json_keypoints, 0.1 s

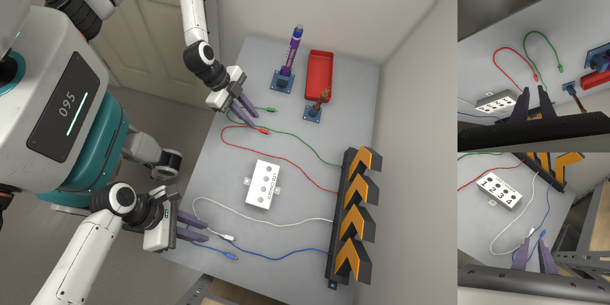R 418 -175 109, 55 -8 -83, 26 -93 26, 22. L 499 189 86, 59 -13 -79, 34 93 11, 22. Camera 498 -187 749, -7 35 -93, 98 17 -1
{"right": {"points": [352.1, -165.4, 209.2, 412.5, -154.8, 103.9, 423.6, -194.3, 114.8]}, "left": {"points": [427.2, 204.0, 181.3, 505.9, 208.7, 88.3, 491.3, 169.1, 83.7]}}

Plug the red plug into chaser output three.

{"right": {"points": [361.5, -161.4, 175.1, 434.9, -150.4, 78.4, 434.3, -192.6, 82.5]}, "left": {"points": [431.3, 213.5, 157.3, 511.1, 218.3, 65.3, 501.7, 176.9, 64.8]}}
